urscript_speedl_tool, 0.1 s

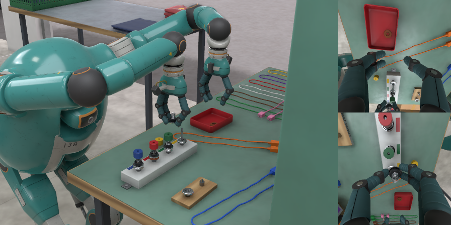R 13 581 1187, 0 100 0, -77 0 64, 21, tips 0 -20 145, 12 17 146, -12 19 146. L 154 578 1339, 0 100 -1, 76 0 -65, 40, tips 0 29 145, 12 -28 146, -12 -28 146. Base. Camera 704, 0 42 91, 100 0 0

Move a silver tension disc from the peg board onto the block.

speedl(in_tool([-0.076, -0.029, 0.033, 0.00, 0.00, 0.00]), a=5) # right
rq_move(244) # right
set_thumb([0.000, -0.015, 0.010]) # right
set_index([0.000, 0.013, 0.005]) # right
set_middle([0.000, 0.012, 0.007]) # right
speedl(in_tool([0.010, -0.001, -0.001, 0.00, 0.00, 0.00]), a=5) # left
rq_move(174) # left
set_thumb([0.000, 0.000, 0.000]) # left
set_index([0.000, 0.000, 0.000]) # left
set_middle([0.000, 0.000, 0.000]) # left
set_base([0.000, 0.000, 0.00])
